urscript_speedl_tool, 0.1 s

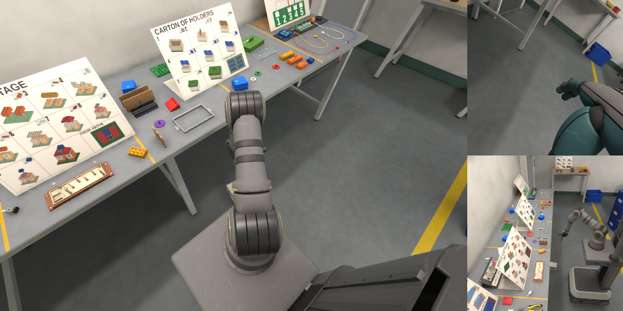R 84 804 556, -8 98 15, 87 0 50, 81, tips 13 -31 89, 18 110 90, 4 110 91. Base. Head -40 55. Camera 1429, 0 82 57, 100 0 0

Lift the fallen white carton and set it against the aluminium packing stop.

speedl(in_tool([-0.015, 0.002, 0.110, 0.00, 0.00, 0.00]), a=5)
rq_move(0)
set_thumb([0.000, 0.000, 0.000])
set_index([0.000, 0.000, 0.000])
set_middle([0.000, 0.000, 0.000])
set_base([0.000, 0.000, 0.00])
set_head([0.00, 0.00])
